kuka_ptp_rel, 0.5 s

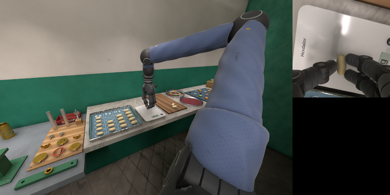R joints 13 129 -13 120 -71 33 -44, 462 -646 64, 0 0 -100, -95 33 0, 12, tips 0 -18 176, 15 16 178, -15 16 178. Torso joints 373. Base. Head -56 22. Camera 103 -85 406, 52 -77 -38, -83 -56 0

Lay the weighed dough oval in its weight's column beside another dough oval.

PTP_REL {A1 -12.13, A2 1.99, A3 15.59, A4 0.51, A5 2.71, A6 2.04, A7 15.61}
GRIP(0.0)
